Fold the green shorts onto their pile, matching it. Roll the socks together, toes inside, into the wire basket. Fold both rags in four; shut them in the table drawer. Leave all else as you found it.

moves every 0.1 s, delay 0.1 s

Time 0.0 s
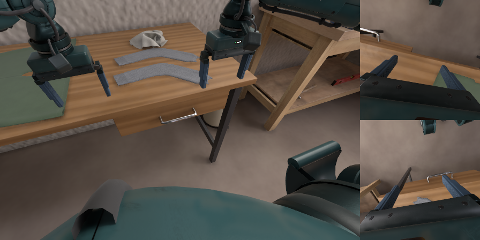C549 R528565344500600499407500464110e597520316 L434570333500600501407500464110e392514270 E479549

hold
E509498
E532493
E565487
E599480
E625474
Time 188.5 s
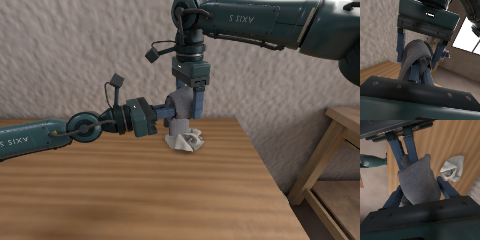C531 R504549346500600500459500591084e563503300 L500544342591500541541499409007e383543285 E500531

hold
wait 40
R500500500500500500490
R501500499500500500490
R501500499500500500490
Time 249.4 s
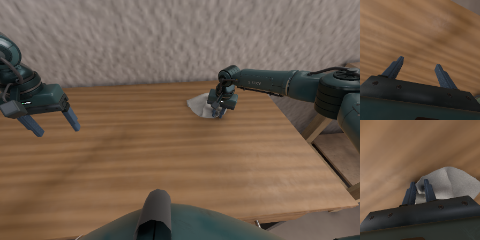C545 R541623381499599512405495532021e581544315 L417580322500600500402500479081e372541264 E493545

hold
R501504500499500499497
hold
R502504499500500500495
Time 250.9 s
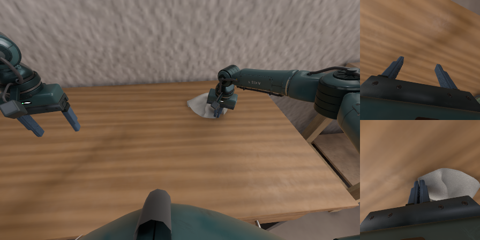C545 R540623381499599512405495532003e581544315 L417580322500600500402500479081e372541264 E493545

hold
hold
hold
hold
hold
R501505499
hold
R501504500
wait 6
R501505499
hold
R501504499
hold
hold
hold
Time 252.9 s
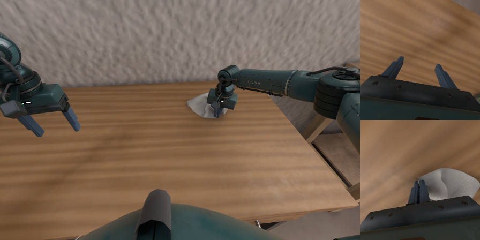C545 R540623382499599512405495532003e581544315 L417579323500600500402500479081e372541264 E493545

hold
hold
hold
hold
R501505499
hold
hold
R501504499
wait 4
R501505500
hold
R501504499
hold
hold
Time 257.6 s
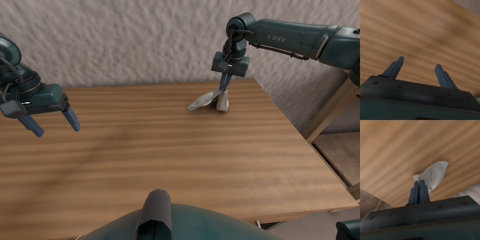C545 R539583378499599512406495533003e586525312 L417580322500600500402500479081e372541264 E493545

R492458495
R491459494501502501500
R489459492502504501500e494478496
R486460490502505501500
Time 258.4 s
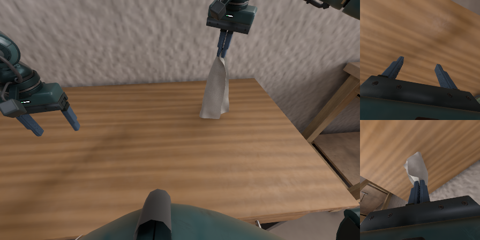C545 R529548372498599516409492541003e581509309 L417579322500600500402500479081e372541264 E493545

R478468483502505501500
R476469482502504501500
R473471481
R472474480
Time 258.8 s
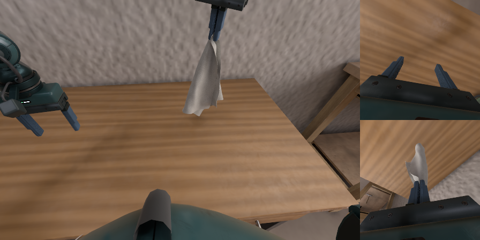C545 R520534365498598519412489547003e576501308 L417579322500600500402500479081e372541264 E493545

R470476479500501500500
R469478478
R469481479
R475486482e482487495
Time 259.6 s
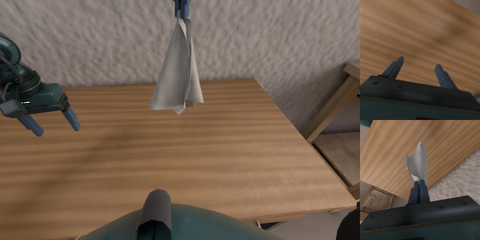C545 R499519350498598519413489548003e561492305 L417579322500600500402500479081e372541264 E493545

hold
hold
hold
hold
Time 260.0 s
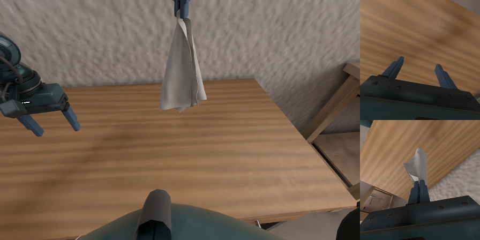C545 R499519350498598519413489548003e561492305 L417579322500600500402500479081e372541264 E493545

hold
hold
hold
hold
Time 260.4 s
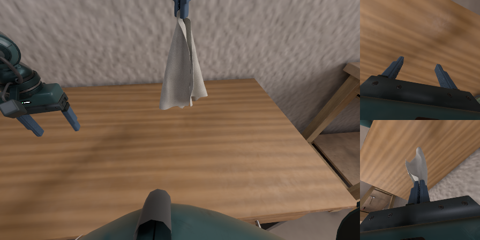C545 R499519350498598519413489548003e561492305 L417579322500600500402500479081e372541264 E493545

hold
hold
hold
hold
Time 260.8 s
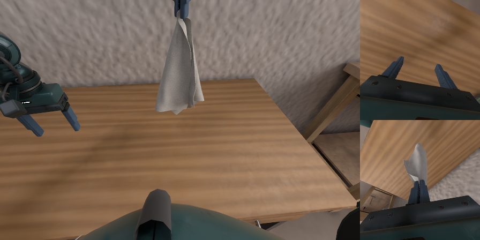C545 R499519350498598519413489548003e561492305 L417579322500600500402500479081e372541264 E493545

hold
hold
hold
hold
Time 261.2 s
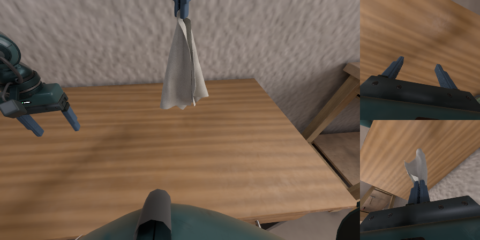C545 R499519350498598519413489548003e561492305 L417579322500600500402500479081e372541264 E493545

hold
hold
hold
hold
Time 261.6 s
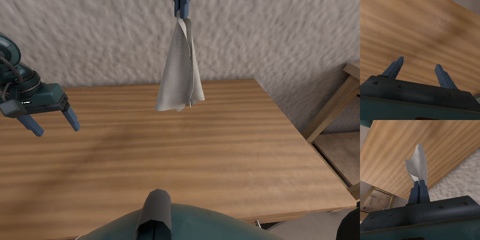C545 R499519350498598519413489548003e561492305 L417579322500600500402500479081e372541264 E493545

hold
hold
hold
hold
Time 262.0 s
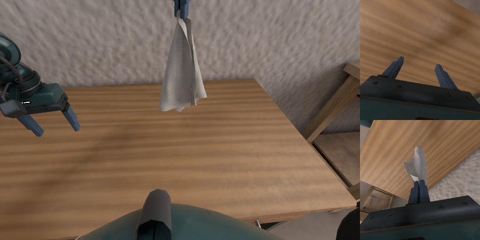C545 R499519350498598519413489548003e561492305 L417579322500600500402500479081e372541264 E493545

hold
hold
hold
hold
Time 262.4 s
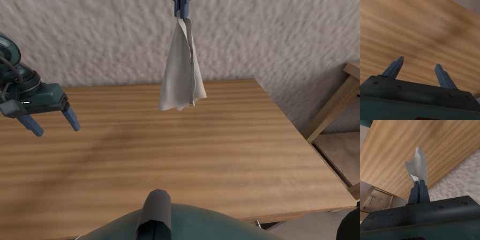C545 R499519350498598519413489548003e561492305 L417579322500600500402500479081e372541264 E493545

hold
hold
hold
hold
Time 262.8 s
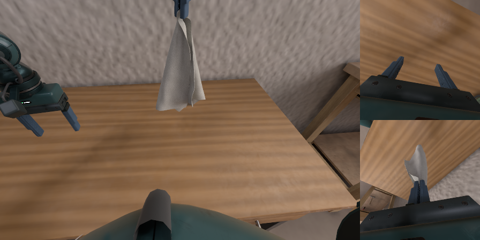C545 R499519350498598519413489548003e561492305 L417579322500600500402500479081e372541264 E493545

hold
hold
hold
hold
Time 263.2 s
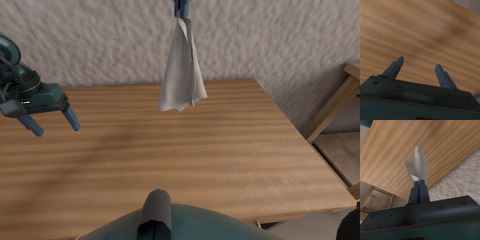C545 R499519350498598519413489548003e561492305 L417579322500600500402500479081e372541264 E493545

hold
hold
hold
hold
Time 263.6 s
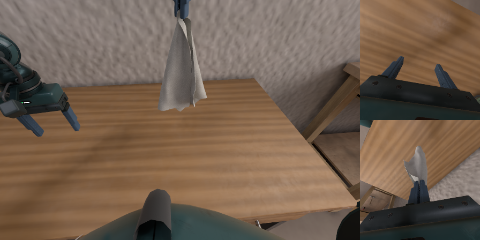C545 R499519350498598519413489548003e561492305 L417579322500600500402500479081e372541264 E493545

hold
hold
hold
hold
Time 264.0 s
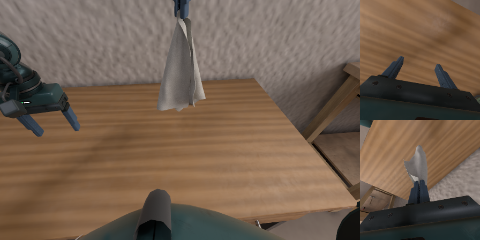C545 R499519350498598519413489548003e561492305 L417579322500600500402500479081e372541264 E493545

hold
hold
hold
hold
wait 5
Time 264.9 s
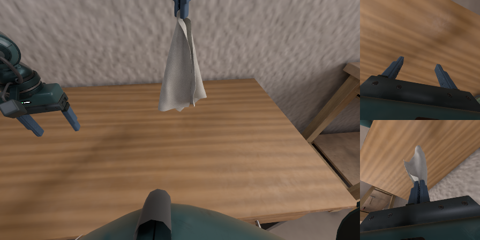C545 R499519350498598519413489548003e561492305 L417579322500600500402500479081e372541264 E493545

hold
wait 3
R490500499500497500500
R479500497500493499500
R468500496499489498500
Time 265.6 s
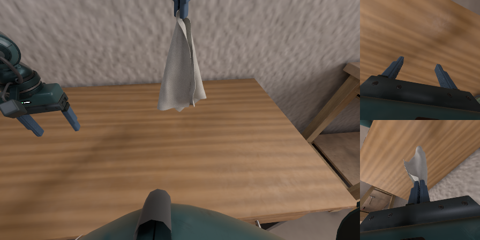C545 R497519350498598519412489546003e560492305 L417579322500600500402500479081e372541264 E493545

R462500495498487498500
R462500494498485498500
R466500494499484497500
R472500495499484497500
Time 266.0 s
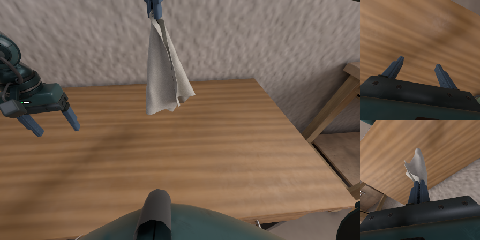C545 R483519348497599516405493530003e546492305 L417579322500600500402500479081e372541264 E493545

R477501495499484498500
R481501496498484498500
R485500496498485498500
R489500496499485497500
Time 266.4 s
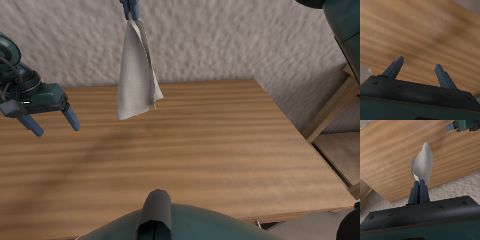C545 R473519346498599514400497507003e534494303 L417579322500600500402500479081e372541264 E493545

R493501496499484497500
R498503496498484499500
R501507496497485501500
R508520495496487502500
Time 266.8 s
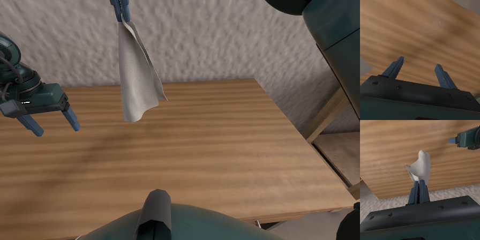C545 R469520344498599511401500484003e530495302 L417579322500600500402500479081e372541264 E493545

R515533494495489503500
R520540495495490504500
R521540496496492505500e544520517
R523539497498495504500
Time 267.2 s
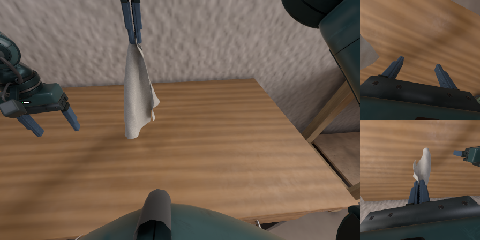C545 R475532342492600504406494467003e544501310 L417579322500600500402500479081e372541264 E493545

R526537499499498504500
R529535501
R531534502500500503500
R531533501500500503500
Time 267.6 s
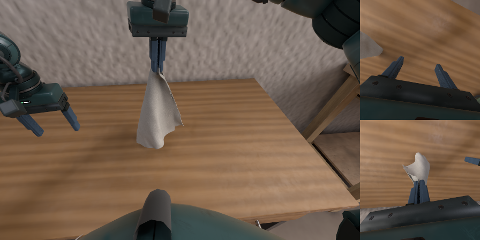C545 R485548341487599502408488463003e562509314 L417579322500600500402500479081e372541264 E493545

R532532501500500503500
R533531502500500503500
R533531502500500503500
R533532501500501504500e538519489
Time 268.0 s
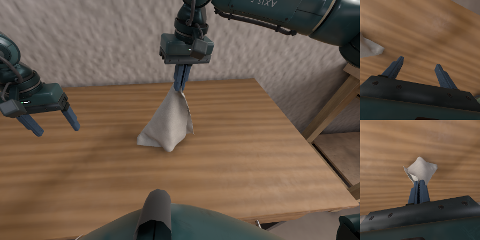C545 R499561342482598502408484463003e579518313 L417579322500600500402500479081e372541264 E493545

R532532500499501504500e536518487
R532532500499501505500e535520485
R532532500500501505500e534521483
R533531500500502504500e532519481
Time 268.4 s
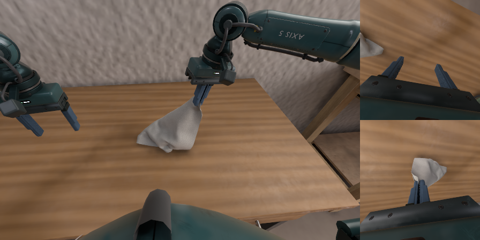C545 R513575342476597502409478464003e594526308 L417579322500600500402500479081e372541264 E493545

R533530500500502504500e530516479
R533530500499501505500
R535529500499501505500
R536527499500502505500
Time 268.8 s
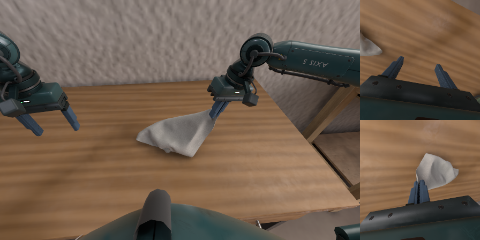C545 R526587342469595502410472467003e607533299 L417579322500600500402500479081e372541264 E493545

R536526499500502504500
R537525499500501504500
R538524500500501504500
R539523499500502504500
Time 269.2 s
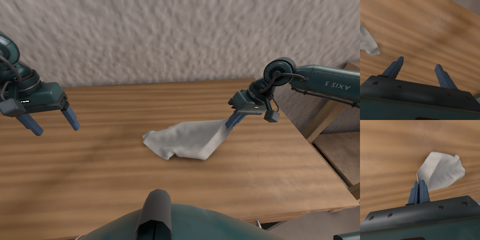C545 R542599341463593502411466469003e617539288 L417579322500600500402500479081e372541264 E493545

R538522499499502504500
R531517499499501504500
R522512499500501503500
R512506499
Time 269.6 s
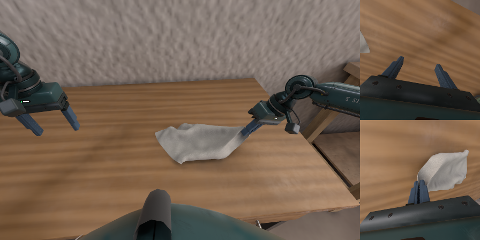C545 R557607341458590503413460471003e623542279 L417579322500600500402500479081e372541264 E493545

hold
hold
R500500500
hold
R500498500
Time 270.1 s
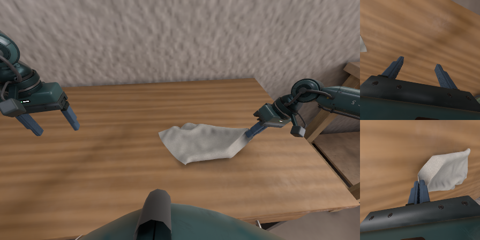C545 R560609341457590503413459471003e624542277 L417579322500600500402500479081e372541264 E493545

R497491501500500499500
R493482501499501498500e498492505
R488471500499502496500
R485462499498502494500
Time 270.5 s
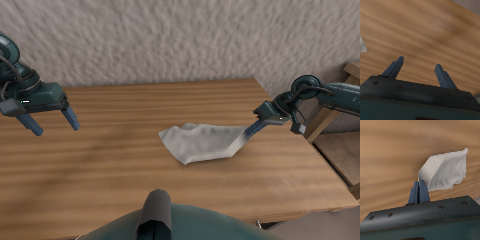C545 R559605341458591503413460472003e623541278 L417579322500600500402500479081e372541264 E493545

R482458499498502493500
R481458499498503494500
R481460498498503494500
R480459497499503494500
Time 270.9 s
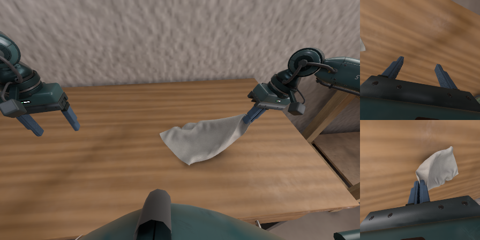C545 R552589341466594502408468476003e621536283 L417579322500600500402500479081e372541264 E493545

R479460497499503494500
R478460497498504494500e483480520
R477461496498508495500e482476518
R477461495498512497500
